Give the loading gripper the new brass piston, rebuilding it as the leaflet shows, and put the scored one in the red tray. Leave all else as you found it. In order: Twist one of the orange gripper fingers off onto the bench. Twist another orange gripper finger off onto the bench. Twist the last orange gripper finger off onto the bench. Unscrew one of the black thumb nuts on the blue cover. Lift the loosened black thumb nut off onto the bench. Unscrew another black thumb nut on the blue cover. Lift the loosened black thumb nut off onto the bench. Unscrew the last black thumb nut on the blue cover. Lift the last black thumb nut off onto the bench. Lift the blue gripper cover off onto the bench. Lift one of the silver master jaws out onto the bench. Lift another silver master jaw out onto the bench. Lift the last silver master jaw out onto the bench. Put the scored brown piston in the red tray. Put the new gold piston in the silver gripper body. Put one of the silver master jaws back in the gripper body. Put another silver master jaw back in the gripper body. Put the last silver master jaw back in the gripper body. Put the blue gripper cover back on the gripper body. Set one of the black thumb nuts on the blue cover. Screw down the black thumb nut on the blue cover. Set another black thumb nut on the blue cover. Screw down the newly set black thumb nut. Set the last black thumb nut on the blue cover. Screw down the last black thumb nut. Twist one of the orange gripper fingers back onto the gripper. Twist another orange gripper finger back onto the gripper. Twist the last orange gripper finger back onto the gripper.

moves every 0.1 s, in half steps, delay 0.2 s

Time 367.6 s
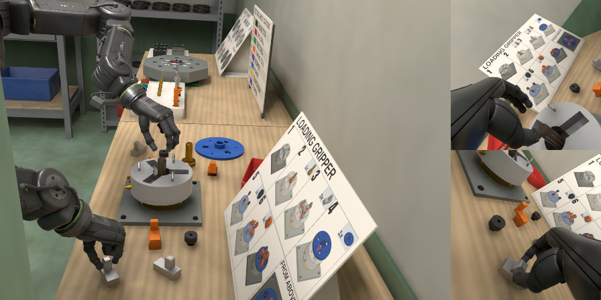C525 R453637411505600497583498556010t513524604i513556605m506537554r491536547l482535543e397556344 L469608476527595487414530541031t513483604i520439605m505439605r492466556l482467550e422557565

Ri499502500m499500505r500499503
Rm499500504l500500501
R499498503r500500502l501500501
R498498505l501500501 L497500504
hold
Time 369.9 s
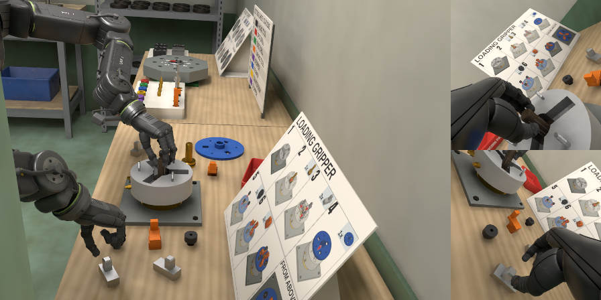C525 R453629411505600497583498556015t513520604i513559605m505536562r491534555l482533550e394554343 L469618477528595487414531541013t513475604i520449605m505449605r492466554l482467549e421564564

L498496501i498516494r500500498
L499486503r500500498l500500498e503486501
L498474501r500500498l500500498e504478500
L498458501
L498446501t504473488r500500498l500500498
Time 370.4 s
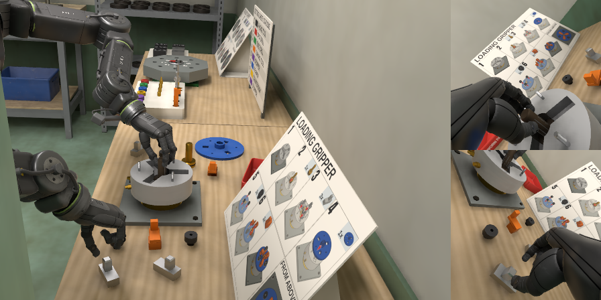C525 R453629411505600497583498556015t513520604i513559605m505536562r491534555l482533550e394554343 L469617477527595487414530541011t512474604i520449605m504450605r492466551l482466546e421563564

L498440501
L498446501
L498464501r500499498l500499499
hold
L496494502
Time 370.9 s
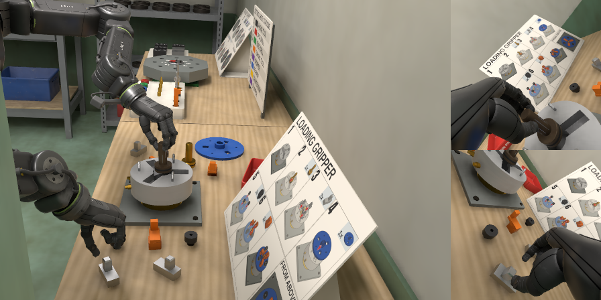C525 R453629411505600497583498556015t513520604i513559605m505536562r491534555l482533550e394554342 L469606477528595487414531541011t512474604i520449605m504451605r492466549l482466543e421556565

hold
hold
L503472505500494500500t503473488m500512494r500499500
L515450510500486500500e506466495
L543448522500478500500e508462494
L573470536501474502500
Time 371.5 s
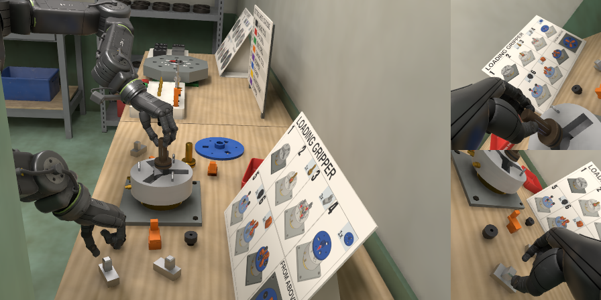C525 R453629411505600497583498556015t513520604i513559605m505536562r491534555l482533550e394554342 L470603477528595488413531539011t512474604i520449605m503451605r492465547l482465543e421554565

L593498548501474502500
L602518553501474502500
L603532554500476500500e511514483
L603536554500476500500e515516476
L603538554500476500500e516520471
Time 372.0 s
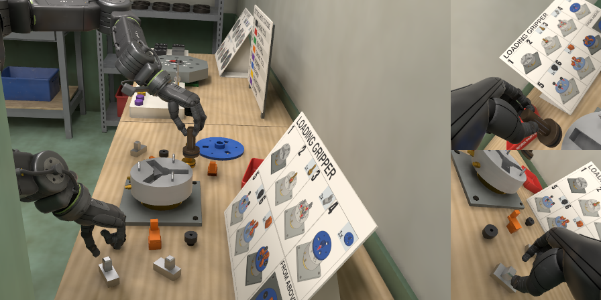C525 R453629411505600497583498556015t513520604i513559605m505536562r491534555l482533550e394554342 L489602487528596493407529522011t512474604i520449605m503451605r492465547l482465543e423552563

L603538554502476499500e522522461
L603536554502476499500e522522457
L601538555502478499500e527526448
L601534555499478498500e525526444
L598536553501478497500e527528431
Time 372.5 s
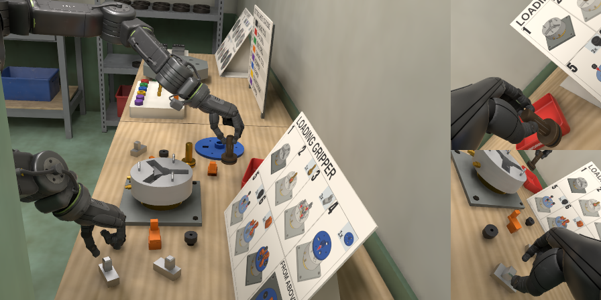C525 R453629411505600497583498556015t513520604i513559605m505536562r491534555l482533550e394554342 L512611498527596499404527505011t512474604i520449605m503451605r492465547l482465543e428556555

L582528545501480497500e524524433
L563520535502484499500
L535510520
hold
hold
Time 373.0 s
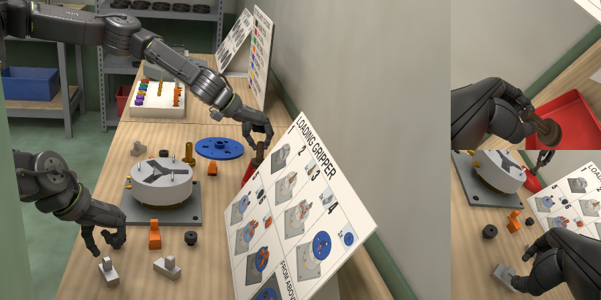C525 R453629411505600497583498556015t513520604i513559605m505536562r491534555l482533550e394554342 L529617507527596502404527493011t512474604i520449605m503451605r492465547l482465543e432560544

L496498502
Lt502473488r499499499
L496502502
L498518501
L496538502
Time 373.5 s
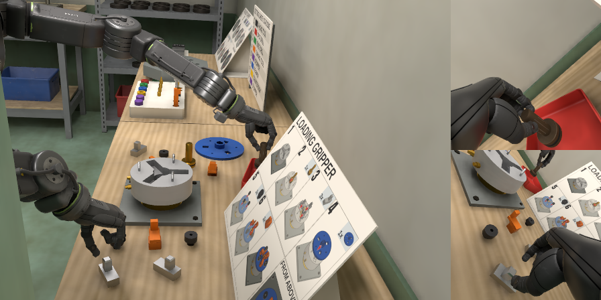C525 R453629411505600497583498556015t513520604i513559605m505536562r491534555l482533550e394554342 L530618507527596503404528493011t512474604i520449605m503451605r491464547l482465543e432561542

L496552502497500499500
L496554502
L496544502
L496530502t502479492i498512496m501509495
L496512500500500500500t500493498i499504499m501503499
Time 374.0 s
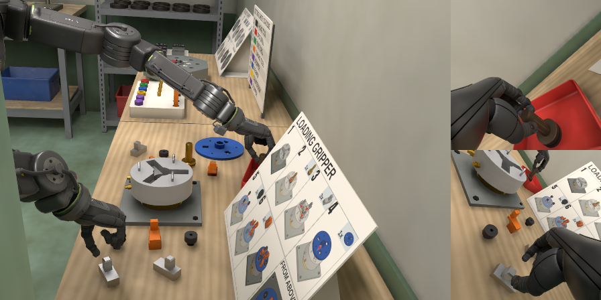C525 R453629411505600497583498556015t513520604i513559605m505536562r491534555l482533550e394554342 L530628507527596502404528492011t511474604i520450605m503451605r491464547l482465543e432568538

Lt500501500i500499500m500499500
L496498500t500501500i500499500m499499500
Lt500501500i500498500m499499500
Lt500502500i500498500m500498500
Lt501505500i500495500m500494500r500501501l500500501
